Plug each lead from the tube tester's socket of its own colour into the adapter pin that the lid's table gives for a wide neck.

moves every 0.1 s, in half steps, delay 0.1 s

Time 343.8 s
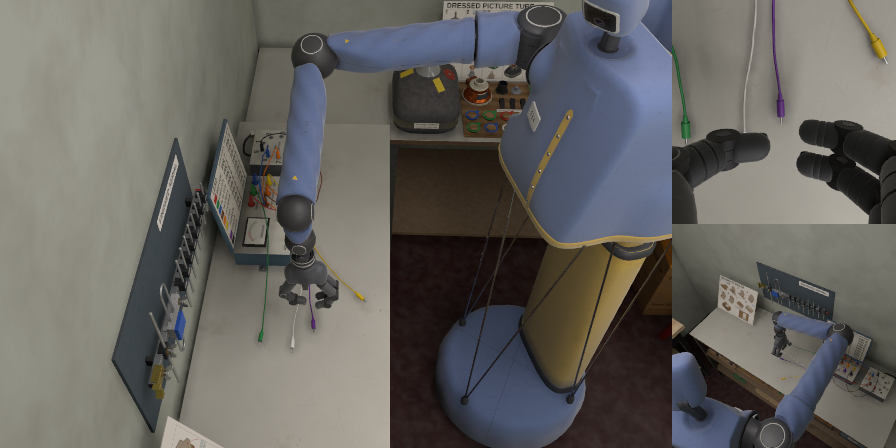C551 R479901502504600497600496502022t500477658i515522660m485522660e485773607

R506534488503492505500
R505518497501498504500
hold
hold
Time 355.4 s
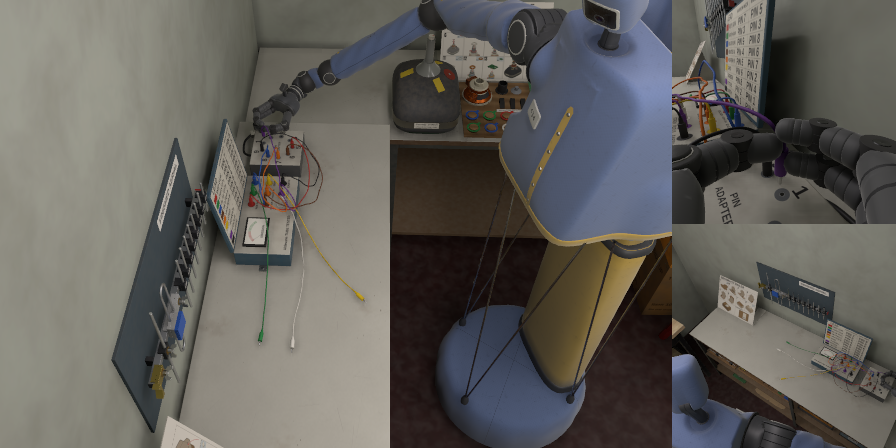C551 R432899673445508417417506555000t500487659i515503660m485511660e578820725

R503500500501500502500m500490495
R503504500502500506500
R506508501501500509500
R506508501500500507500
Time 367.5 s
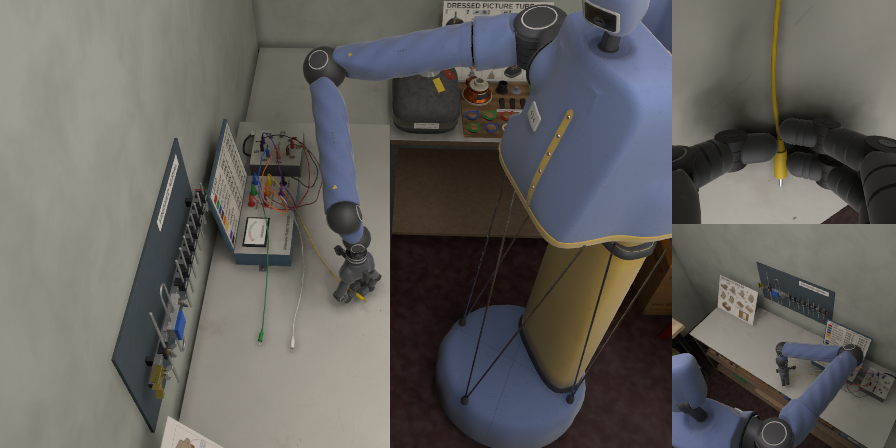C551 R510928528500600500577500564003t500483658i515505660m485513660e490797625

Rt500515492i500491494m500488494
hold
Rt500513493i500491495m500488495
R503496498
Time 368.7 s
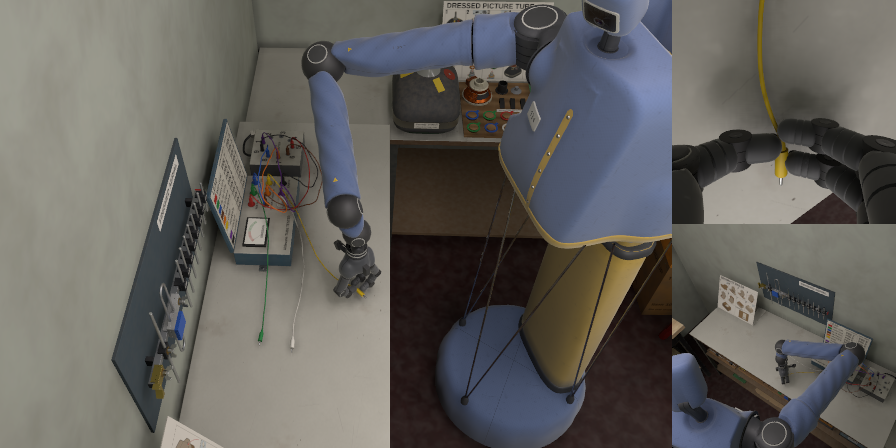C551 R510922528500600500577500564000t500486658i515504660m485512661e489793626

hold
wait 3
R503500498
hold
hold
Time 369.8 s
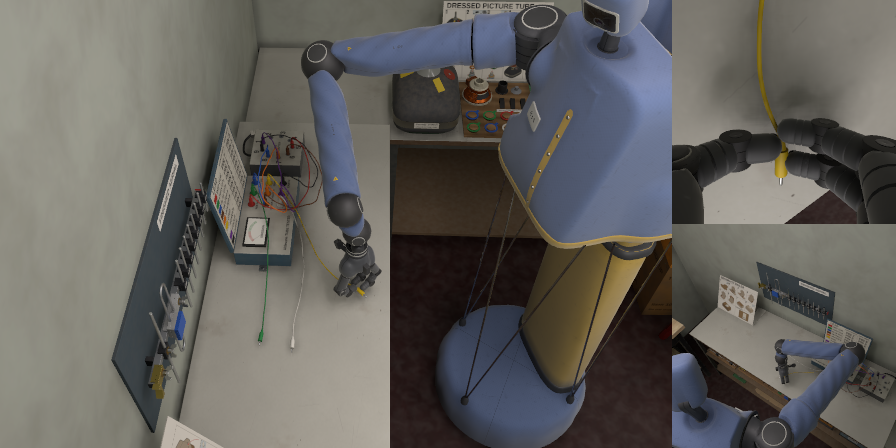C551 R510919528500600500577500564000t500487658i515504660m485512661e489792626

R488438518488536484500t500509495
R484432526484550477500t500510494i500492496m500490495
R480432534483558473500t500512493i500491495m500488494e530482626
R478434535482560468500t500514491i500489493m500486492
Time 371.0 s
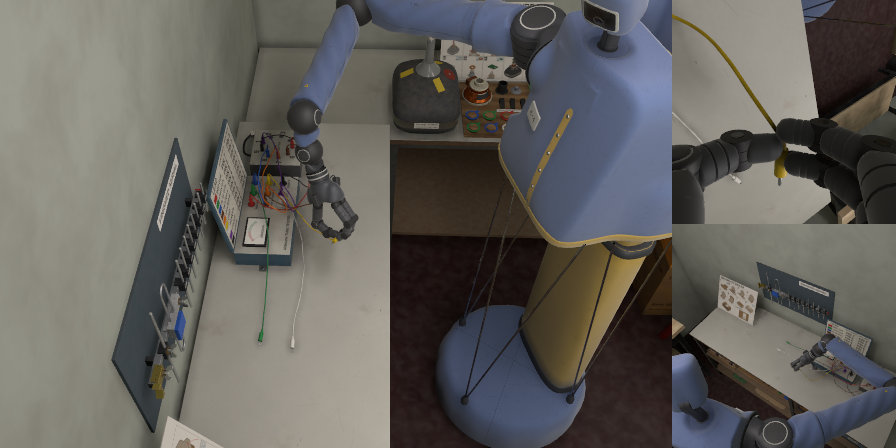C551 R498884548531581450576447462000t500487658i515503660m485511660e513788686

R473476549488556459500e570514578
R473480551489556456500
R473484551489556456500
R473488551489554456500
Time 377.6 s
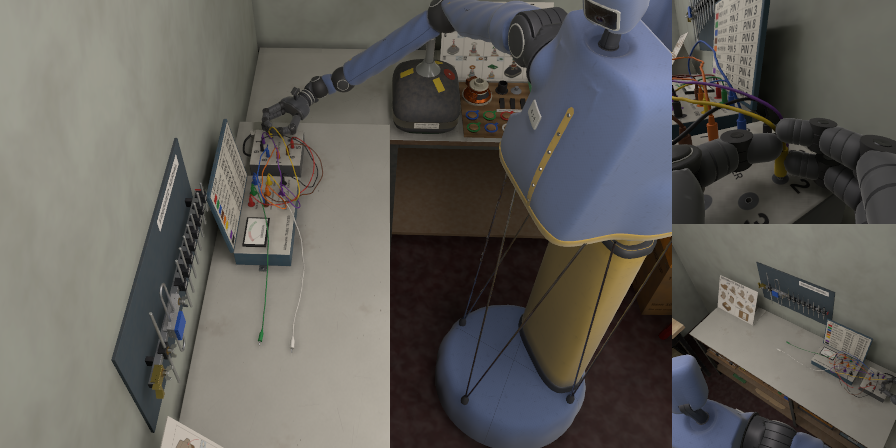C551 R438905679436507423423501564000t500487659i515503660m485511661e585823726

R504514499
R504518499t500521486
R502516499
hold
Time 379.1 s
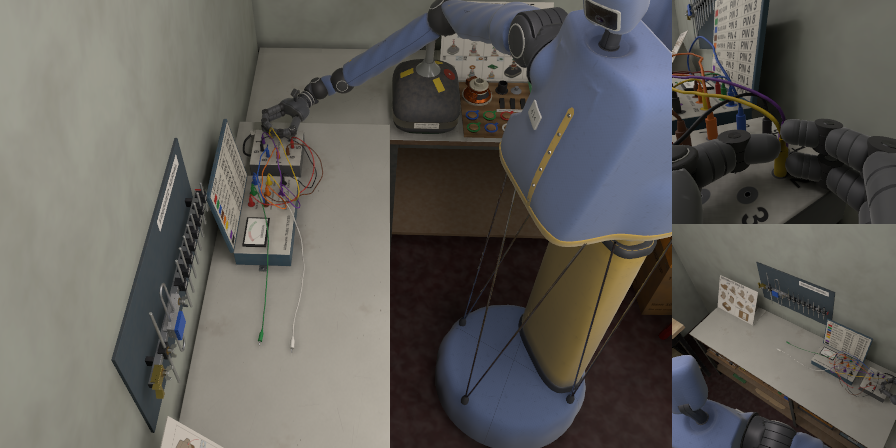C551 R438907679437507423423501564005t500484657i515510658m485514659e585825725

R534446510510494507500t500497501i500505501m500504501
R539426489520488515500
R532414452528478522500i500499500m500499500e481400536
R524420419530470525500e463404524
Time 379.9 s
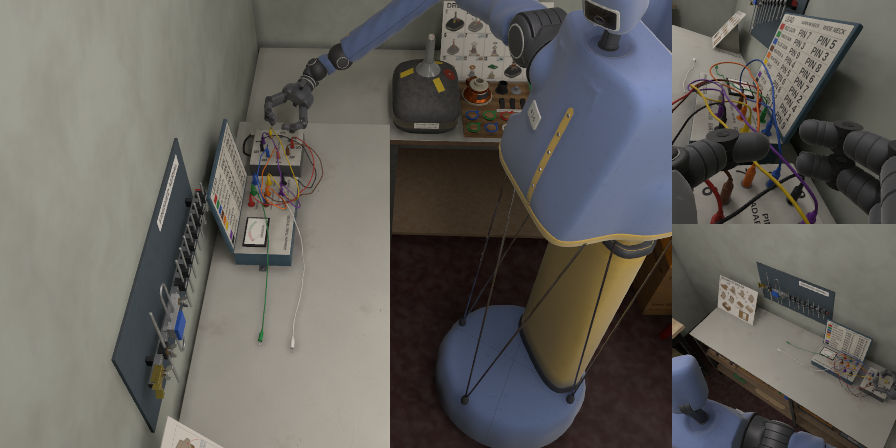C551 R448885663454518413414467539023t500476659i515522660m485522660e583796736

R503474424519472521500
R501476426519472521500
R502480427518472522500
R502482430516472523500
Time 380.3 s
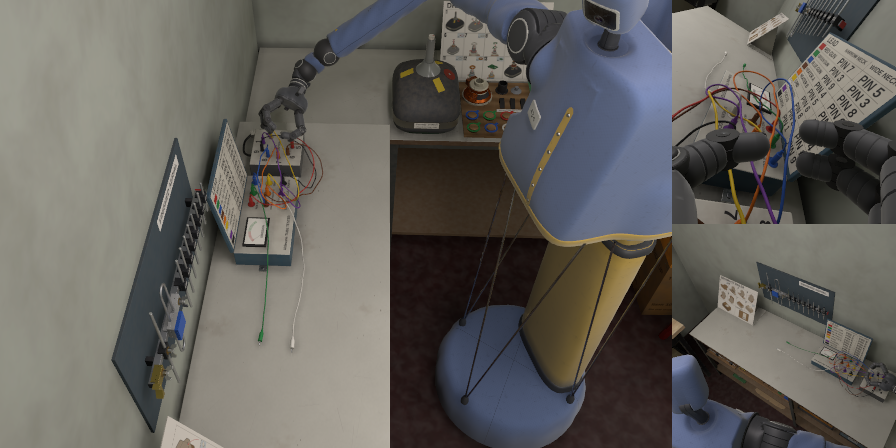C551 R448880646469524408415450515023t500476659i515522660m485522660e576794734

R500484431515472521500
R499486430515472521500
R499486430516472523500
R499486430515472524500
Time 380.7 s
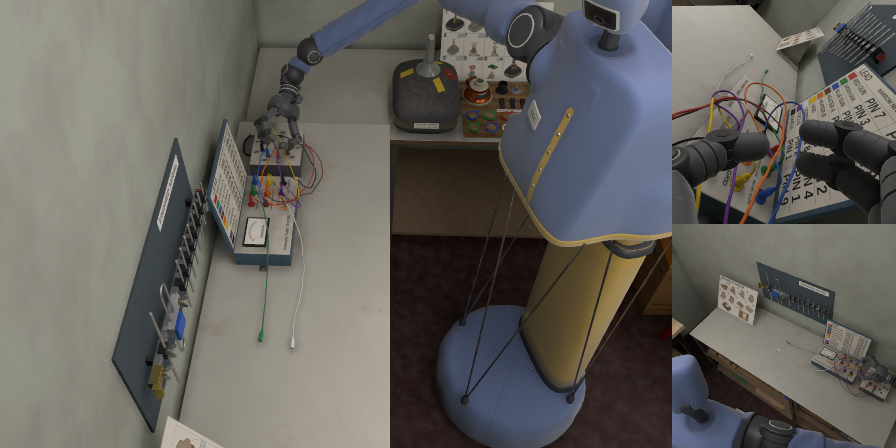C551 R448878631484530406424436493023t500476659i515522660m485522660e567795730

R500488427516470526500
R500490424517468527500
R499490420517466527500
R499492415516464530500
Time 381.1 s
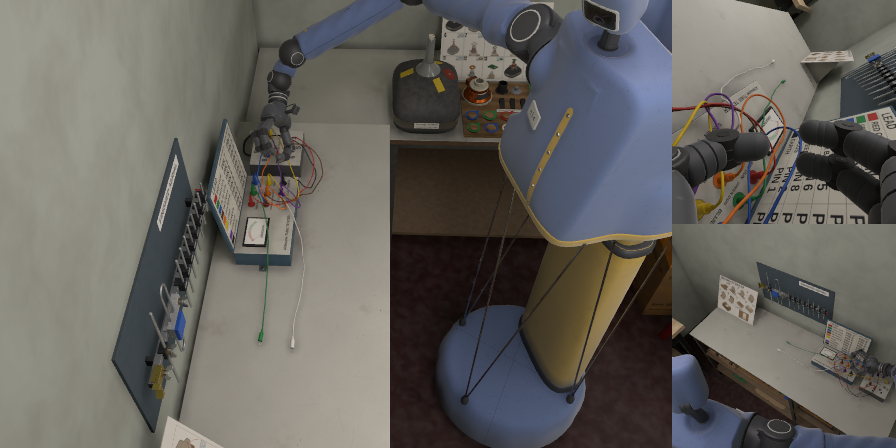C551 R448876616497539408442424470023t500476659i515522660m485522660e555796723

R498492411516460533500
R498492404518458536500
R498494394519454538500
R497496389521452539500
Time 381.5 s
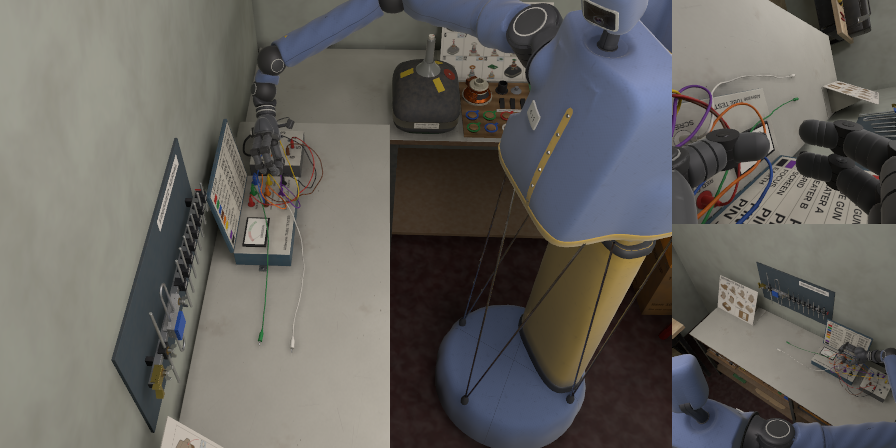C551 R447876597512550414473419449023t500476659i515522660m485522660e539795712

R496498387519452541500
R499498388519452541500
R499500388521450539500e410466397
R498502386519450538500e411462389
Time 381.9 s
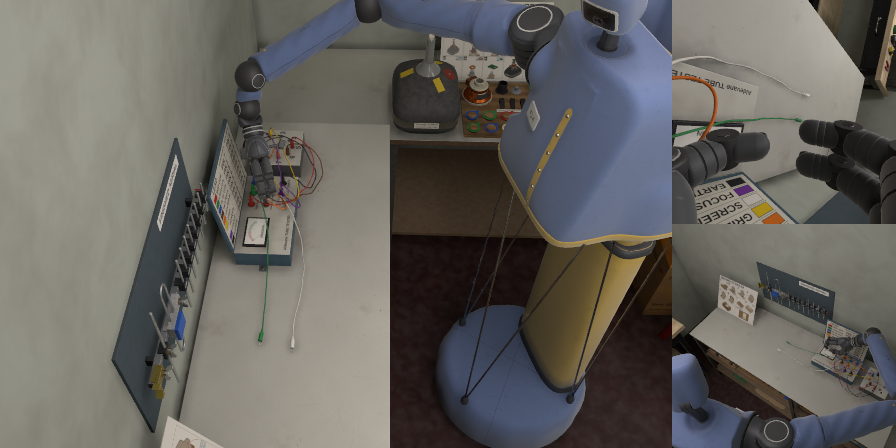C551 R446877575523566428517425436022t500476659i515522660m485521660e520792694

R499506385521452537500e418464384
R498510384521452537500e425470377
R498512384520452535500e429466369
R499516381522452534500
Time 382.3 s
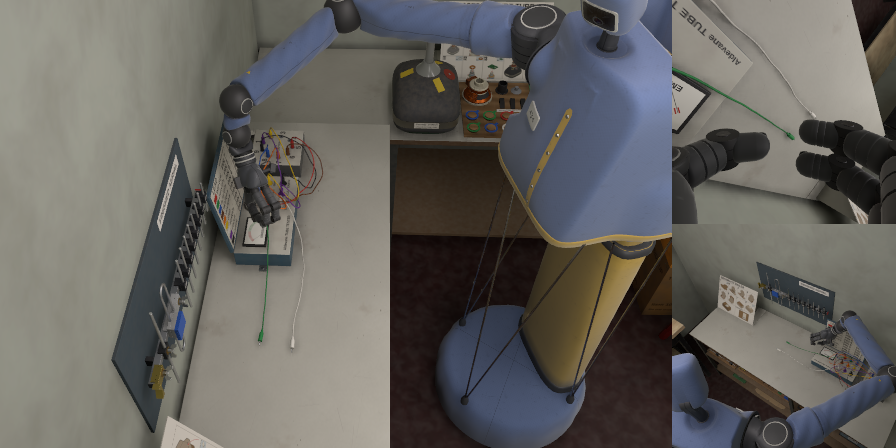C551 R445879551526581448558444441022t500476659i515521660m485521660e502784670

R500518380522454534500
R500522380522456531500
R500526382521458529500
R501532384521460527500
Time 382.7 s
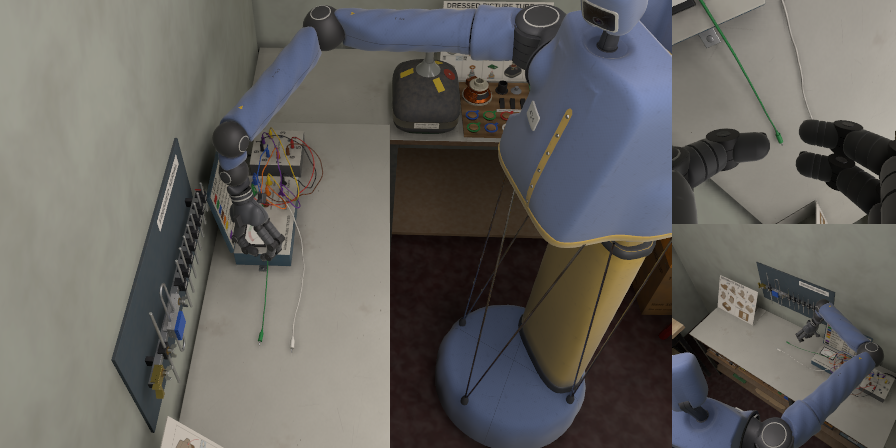C551 R444884527520593469586468460022t500477659i515522660m485521660e490777640

R502538388521462527500e478482331
R501546391520464525500
R500556400519468521500
R501562416517474517500
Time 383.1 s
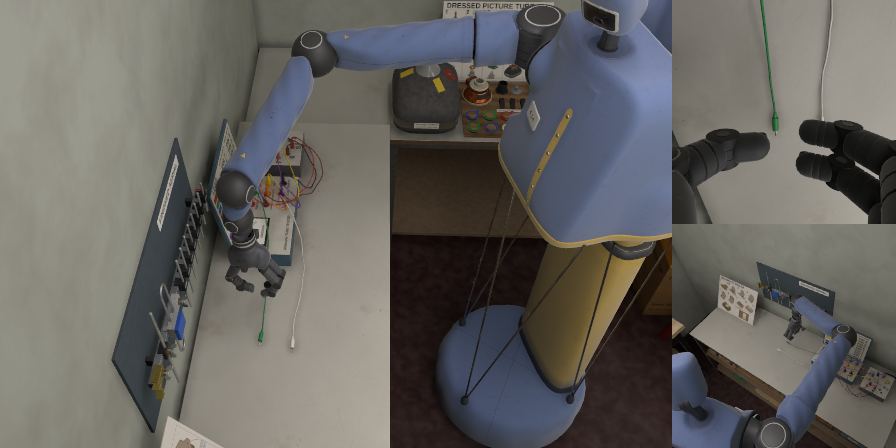C551 R443892503509599488598490485022t500477659i515522660m485521660e485773606

R500562438513480515500
R502554464511486512500
R504542485
R504528495502498503500
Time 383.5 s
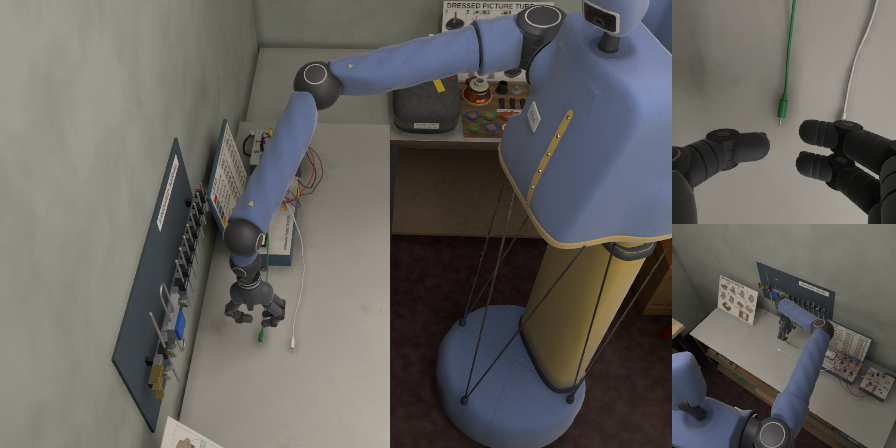C551 R442905490500600499600500501022t500477659i515522660m485521660e488777582

hold
R503500498498500501500
hold
hold
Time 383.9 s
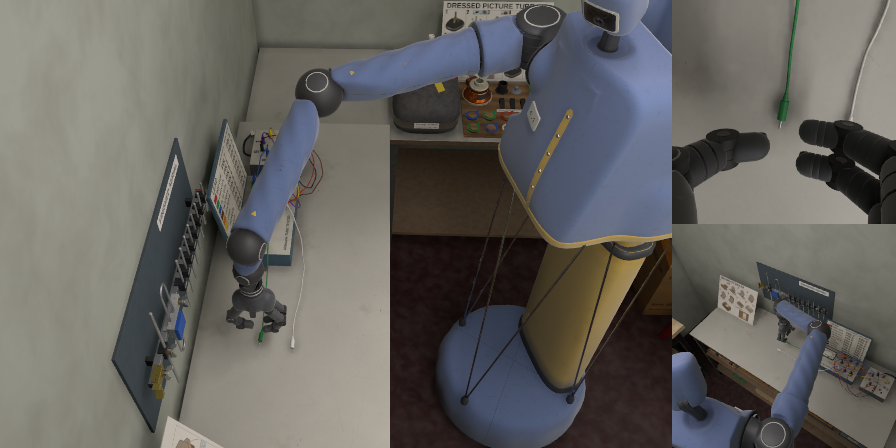C551 R443909489499600500600501502022t500477659i515522660m485521660e488779580

hold
hold
R503500500
hold
hold
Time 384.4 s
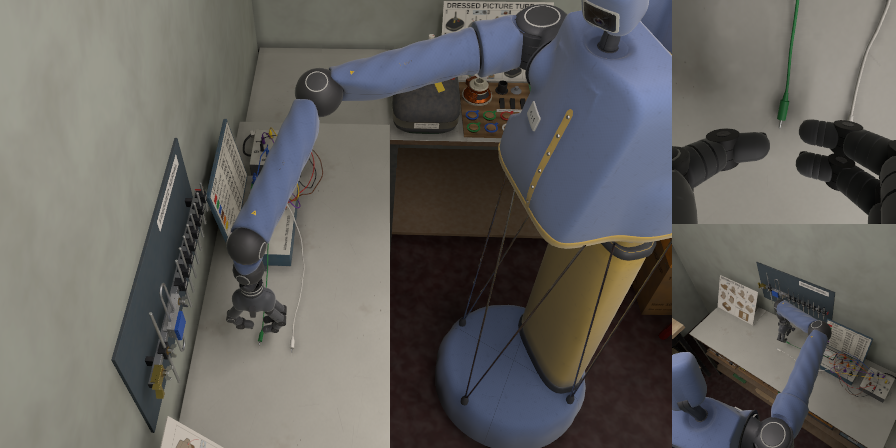C551 R443909489499600500600501502022t500477659i515522660m485521660e488780580

hold
R503506505500502500500
R502520513500506500500
R502538523502510499500
R502550528502514499500
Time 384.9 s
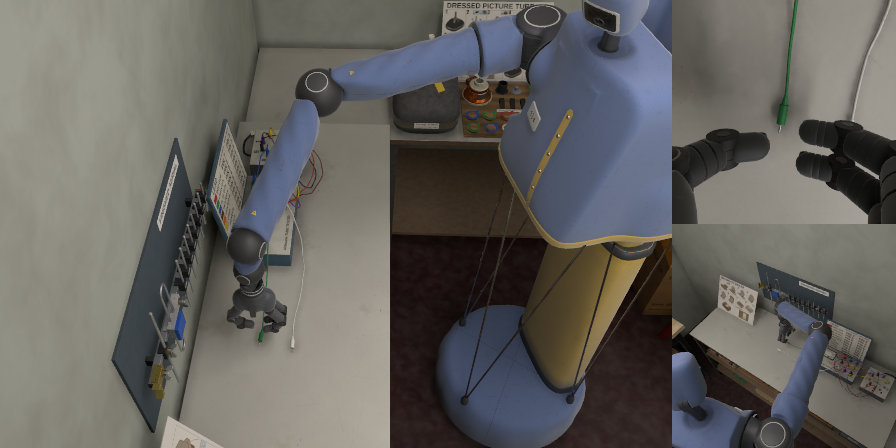C551 R443911491499600500600501500022t500477659i515522660m485521660e488781581

R503554522500514500500
R502548513500512500500
R503536505500508500500
R502522499
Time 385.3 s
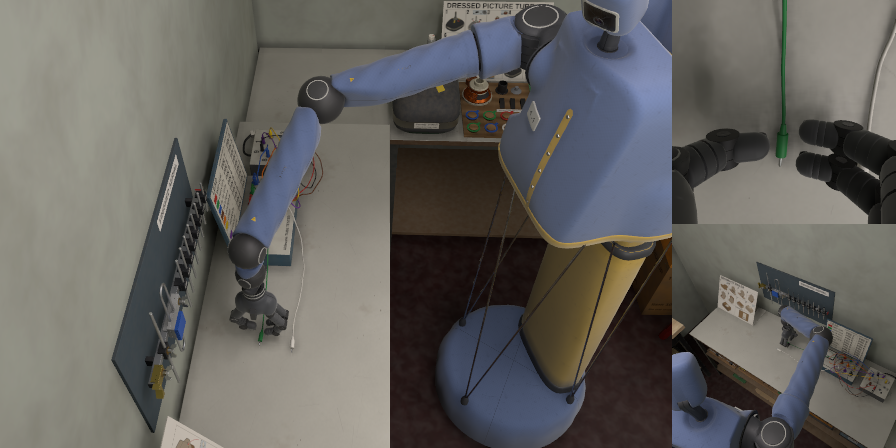C551 R443922496500600500600500491022t500477659i515522660m485521660e489789583

R503510498
hold
hold
hold
R501498502
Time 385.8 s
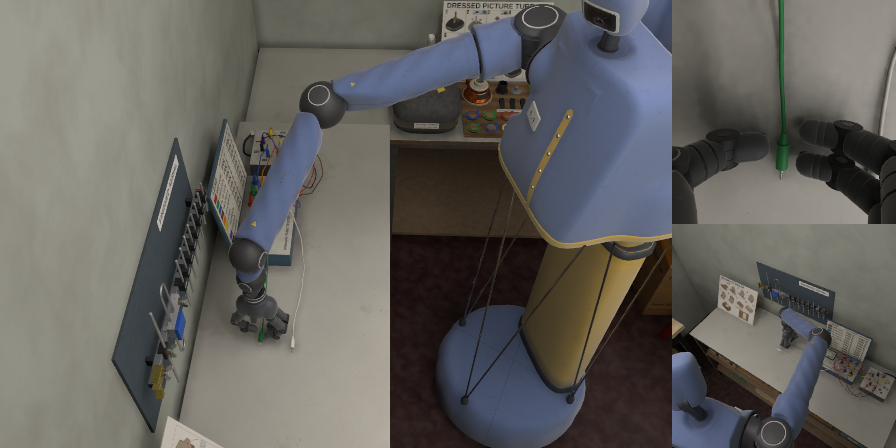C551 R443926496500600500599500489022t500477659i515522660m485521660e490791582

R502502503
R504504502
R504504499
R502502499
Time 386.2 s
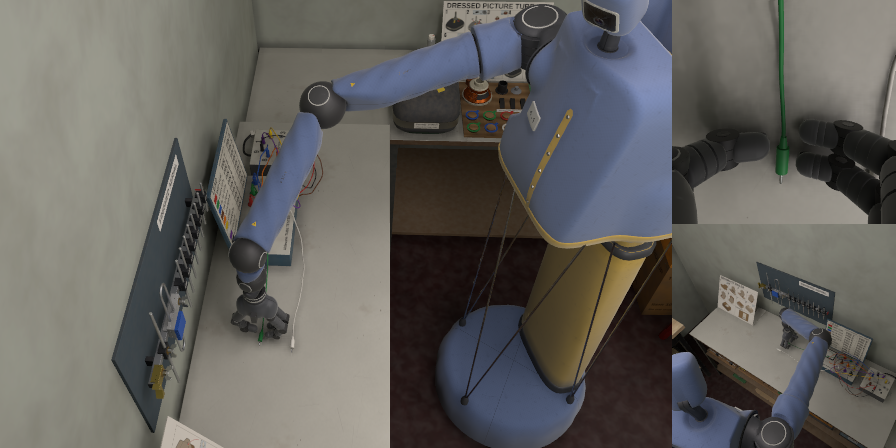C551 R443927496500600500599500489022t500477659i515522660m485521660e490792582

R502504499
R502504499
R504504499
R504504499
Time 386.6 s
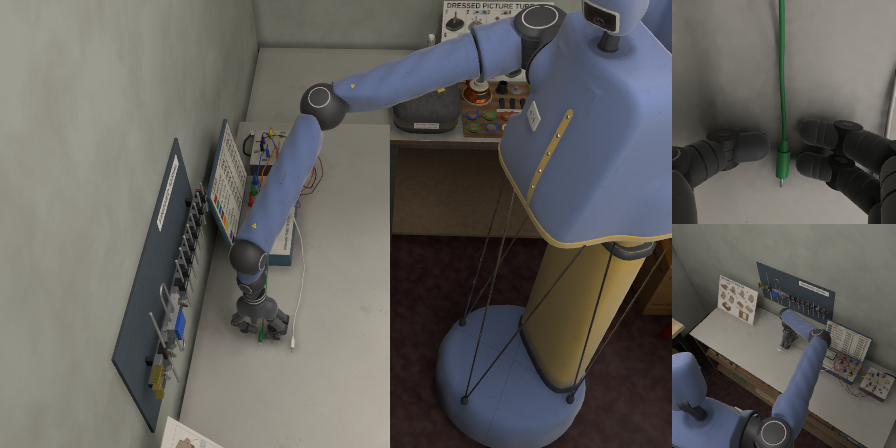C551 R443928496500600500599500489022t500477659i515521660m485521660e490793582

R502496499
R502496499
hold
hold
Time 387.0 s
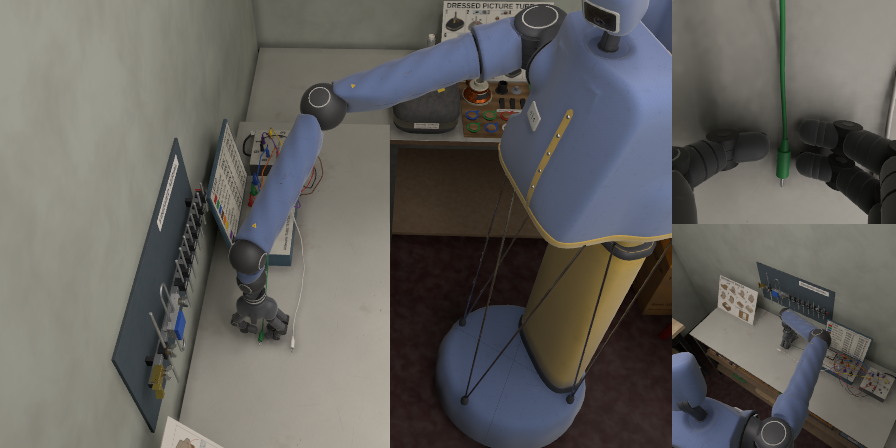C551 R442928496500600500599500489022t500477659i515521660m485521660e490793582

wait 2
R504500499
R504504499t500504499i500496500m500496500
Rt500505500i500495500m500495500
hold
Rt500503500i500496500m500495500
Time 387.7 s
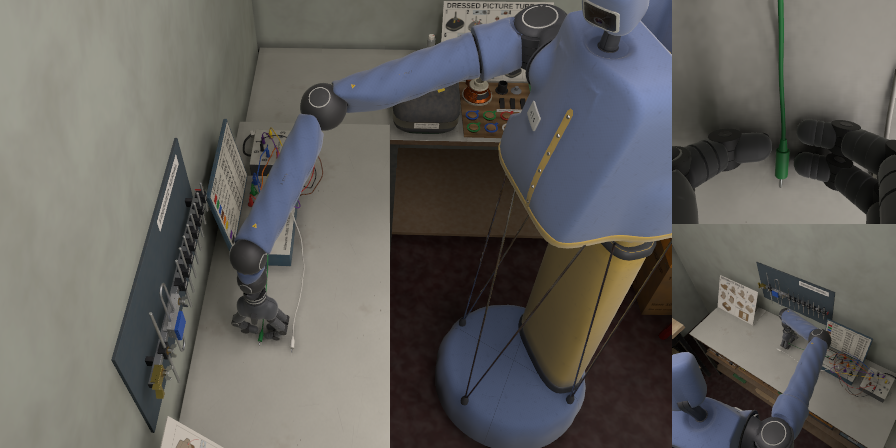C551 R443928496500600500599500489017t500479658i515519660m485519660e490793582

Rt500503500i500496500m500496500
Ri500496501m500496501
Rt500503501i500496501m500496501
Rt500503501i500496501m500496501
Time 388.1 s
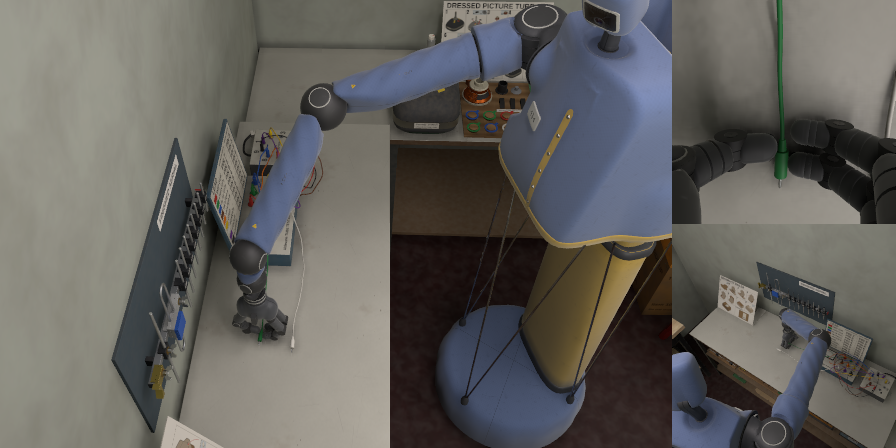C551 R443928496500600500599500489008t500483658i515514659m485514659e490793582

Rt500499500i500495500m500500501
Rt500498500i500495500m500501500
Ri500495500
Ri500495500
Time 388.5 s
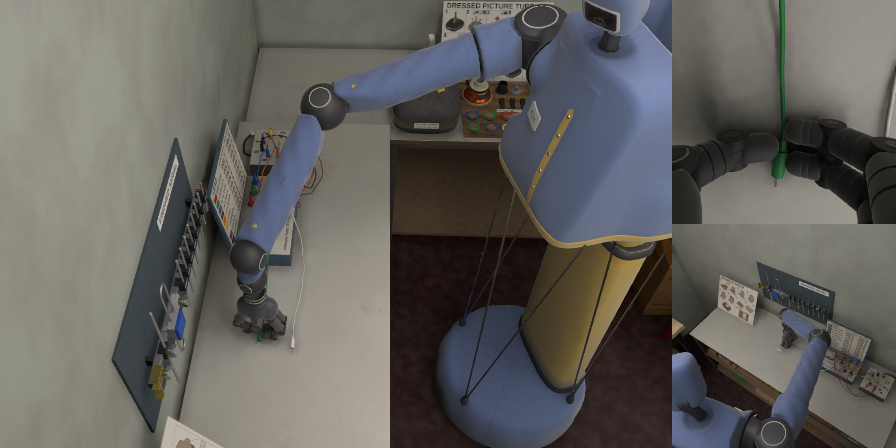C551 R443928496500600500599500489005t500484658i515509660m485512660e490793582

Ri500496500
Rt500503500i500499500m500498500
Rt500509496i500496497m500494497
Rt500514493i500492495m500489495
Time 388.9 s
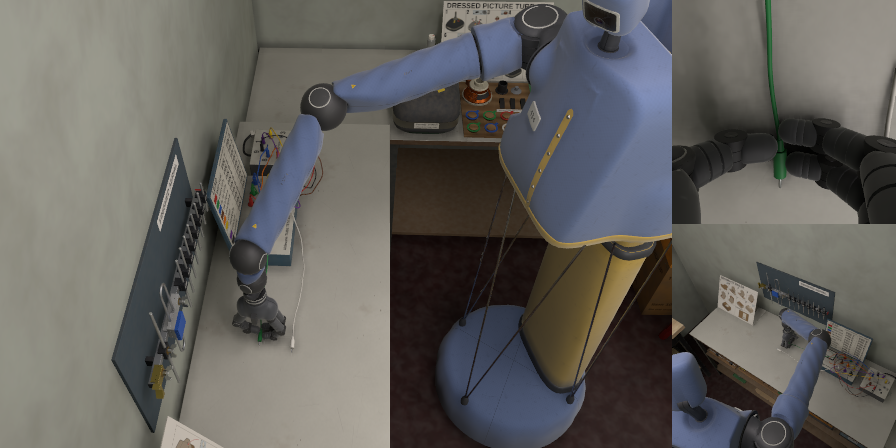C551 R443928496500600500599500489003t500483658i515505660m485512660e490793582

Rt500514492i500490494m500488494
Rt500513493
hold
R502494499i500490495m500488495
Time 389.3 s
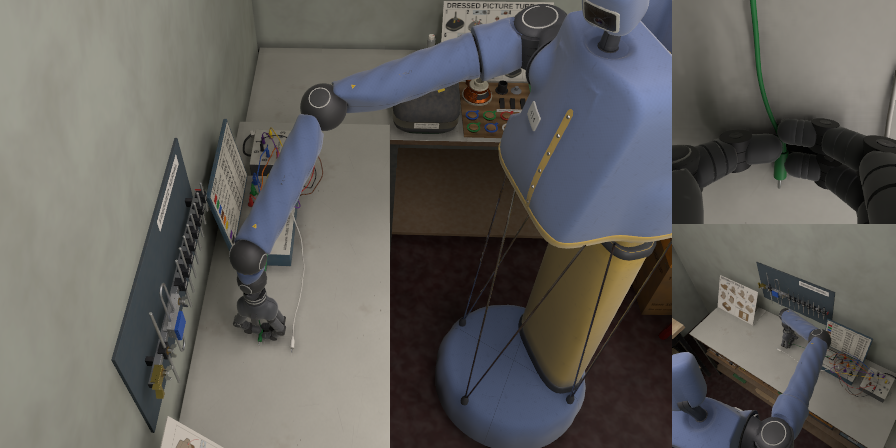C551 R443928496500600500599500489000t500487657i515504659m485511659e490793582

R503488500i500490494
R503480500t500512493i500491495
R502474499t500509495i500493496m500491496
R502470499t500506497i500495498m500493497
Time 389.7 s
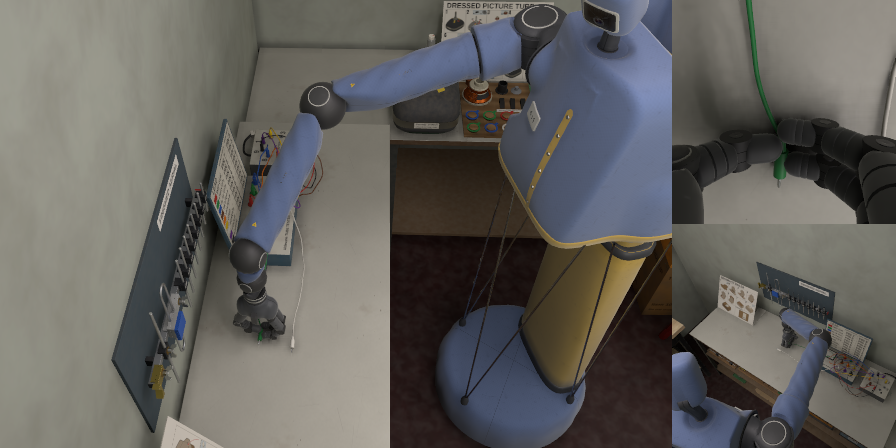C551 R443927496500600500599500489000t500487658i515504659m485511660e490792583

R503472500
R503482500m500493497
R502492499
hold
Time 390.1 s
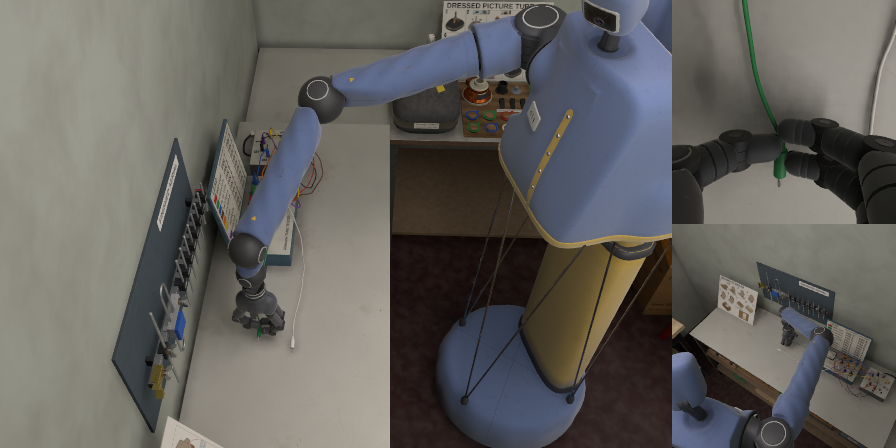C551 R443922496500600500599500489000t500486658i515504660m485511660e489789584

hold
R503478500t500508496i500494497m500492496
R505456507t500509495i500493496m500491496
R507428520498504497500t500510495
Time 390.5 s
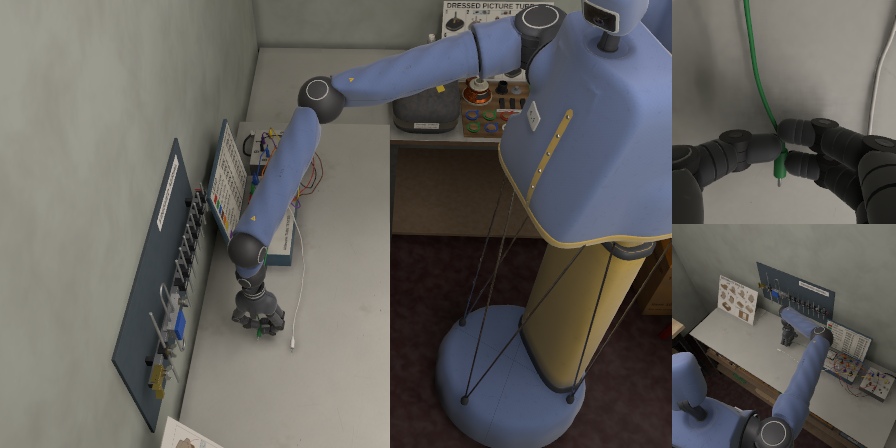C551 R443921496500600500599500489000t500486658i515504660m485511660e489788584

R513410535495508493500
R517396554489516488500t500511494i500492495m500490495
R522392565486526483500t500513492i500490494m500488493e492460623
R520398577481536477500t500515491i500489493m500486492e497454630
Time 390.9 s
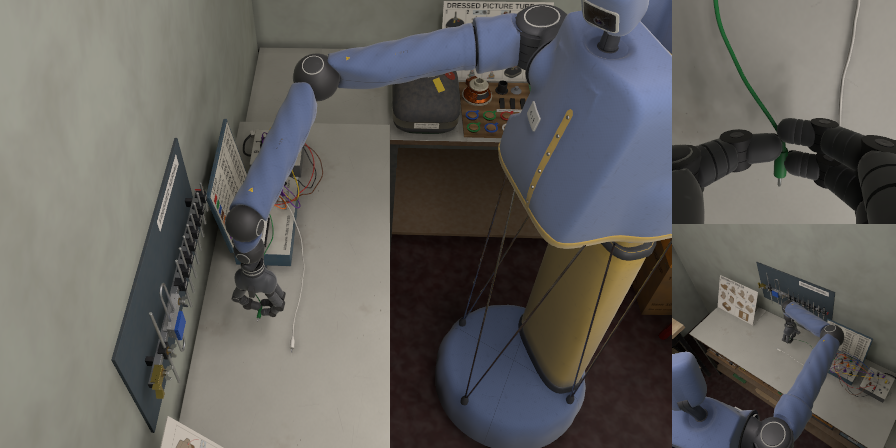C551 R445903503503600496598496483000t500487659i515504660m485511661e486780600

R518410581476542470500t500516489i500487491m500484491e506466640
R515428587474546467500t500518488i500486491m500483491e518496649
R512448592473550462500t500520486i500484489m500481489e532540652
R506462594474554460500e539558641
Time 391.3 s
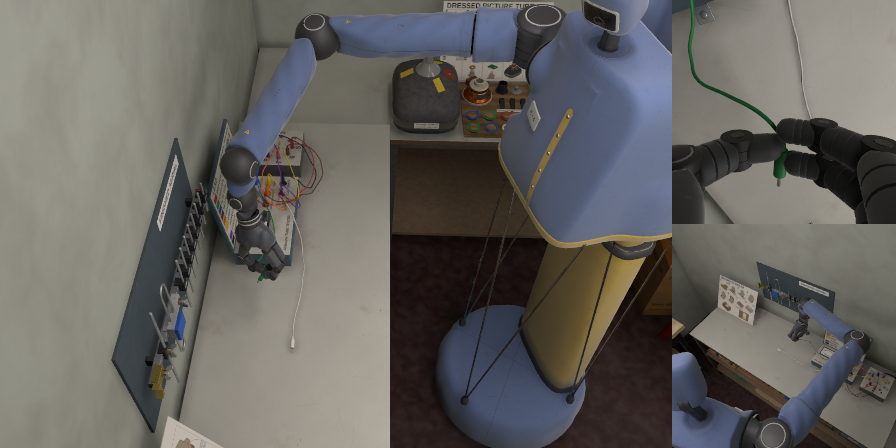C551 R449885520517596477587475458000t500487659i515503660m485511660e487773631

R504478593475556459500
R504486588477556457500
R504492585477556457500
R502496582479556456500
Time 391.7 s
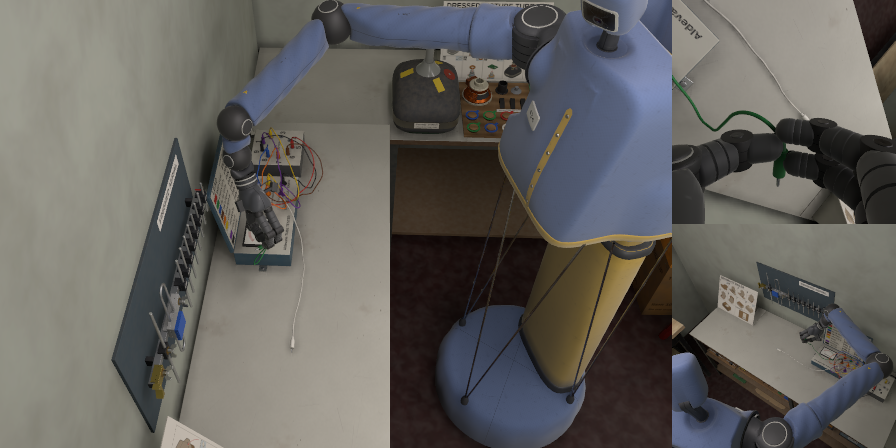C551 R449878538528583452554445436000t500487659i515503660m485510660e497784661

R502498582478556455500
R503500577478556455500
R504500575478556455500
R504498571479552456500
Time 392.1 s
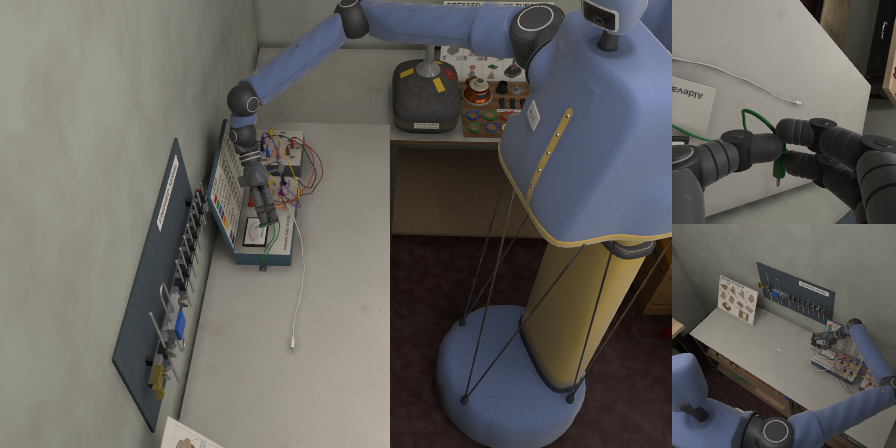C551 R450878555527565429505426433000t500487659i515503660m485510660e513796683

R504500568480550458500
R504500561482546461500
R506500560482544464500e581532565
R505498555482542464500
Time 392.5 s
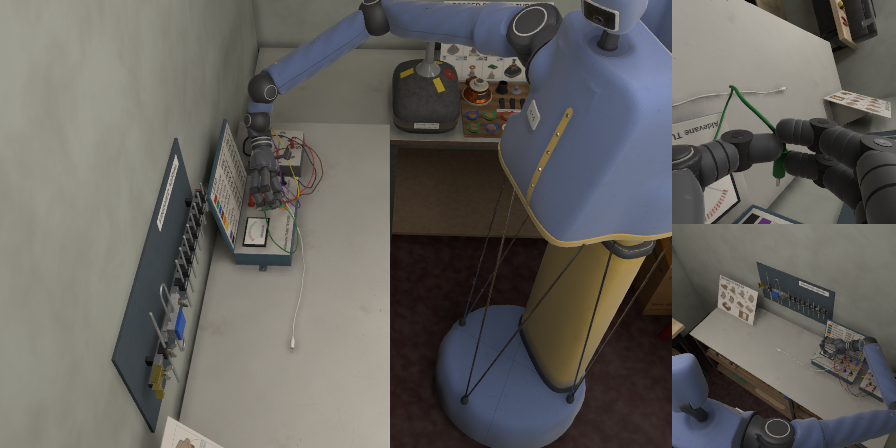C551 R450877569515548414460423450000t500487659i515503660m485510660e531806700

R507500554481540467500
R505500553482540468500
R505500553482538468500
R507500551482536471500
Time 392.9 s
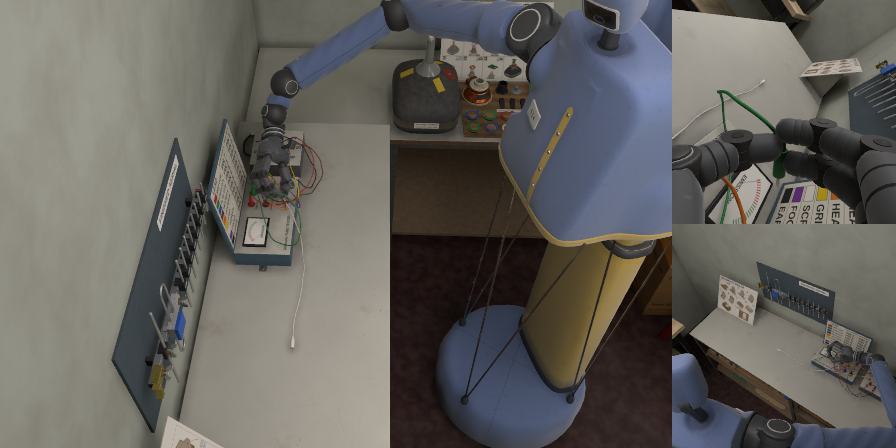C551 R450877580499536407430433475000t500487659i515503660m485510660e548811713

R507500551480536472500
R507500551480536472500
R504500554480534472500
R504500554480534475500
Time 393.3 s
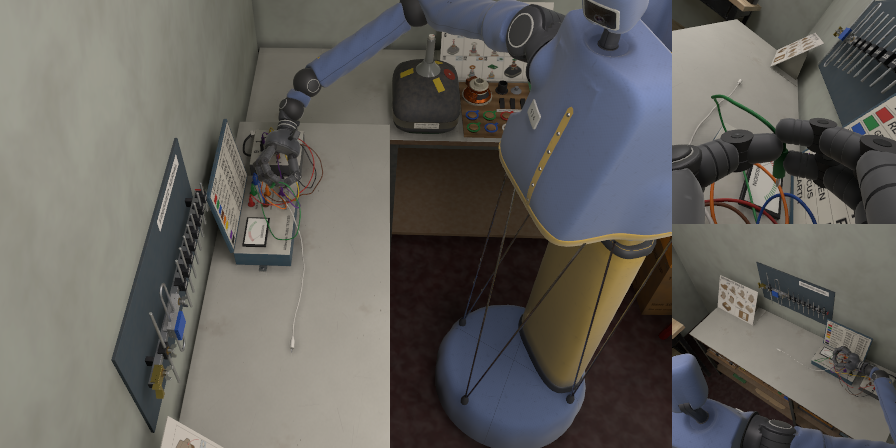C551 R450877592481526405414448503000t500487659i515503660m485510660e563813721

R505502555480534475500e560498529
R507502561478532476500e556496527
R506502567477532477500e556498524
R505504573475532479500e556502519
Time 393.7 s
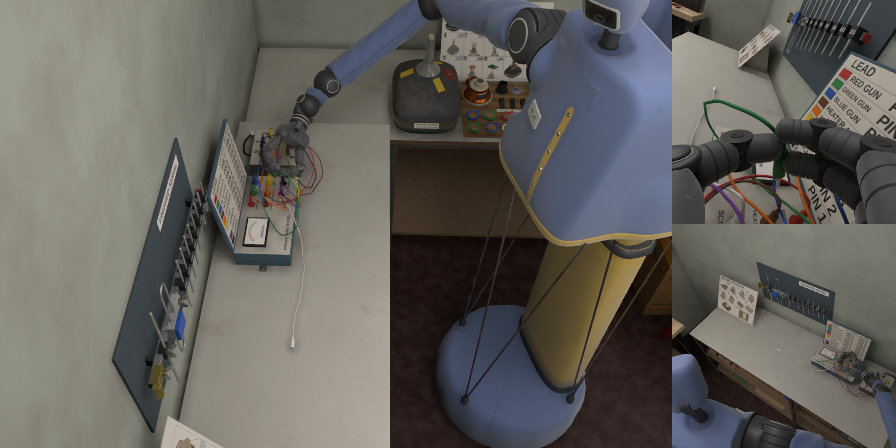C551 R450877604462518409410468531000t500487659i515503660m485510660e576811728

R504504585472530478500e553504516
R503506598471528479500e553504516
R504508613473522482500e546504514
R502508624476516487500e540502511
